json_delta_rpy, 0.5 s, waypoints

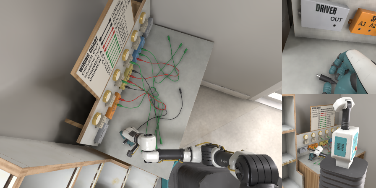R 496 -315 782, 27 24 -93, 67 -74 0, 10, tips 17 29 106, 18 65 108, 6 44 74, -10 40 66, -21 39 59. Base. Camera 339 -236 1985, 5 -29 -96, -100 1 -6

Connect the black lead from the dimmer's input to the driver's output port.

{"arm": {"position": {"x": -1.0, "y": -0.5, "z": -7.5}, "rotation": {"roll": 0.0, "pitch": -0.1, "yaw": -0.1}, "grip": 0.06, "thumb": {"thumb_x": 0.0, "thumb_y": 5.1, "thumb_z": -0.2}, "index": {"index_x": 0.0, "index_y": -5.0, "index_z": 0.0}, "middle": {"middle_x": 0.5, "middle_y": -0.4, "middle_z": 0.2}, "ring": {"ring_x": -0.1, "ring_y": -0.6, "ring_z": -0.3}, "little": {"little_x": -0.5, "little_y": 0.0, "little_z": -0.7}}, "base": {"forward": 0.1, "left": -0.1, "turn_left": 0.0}}
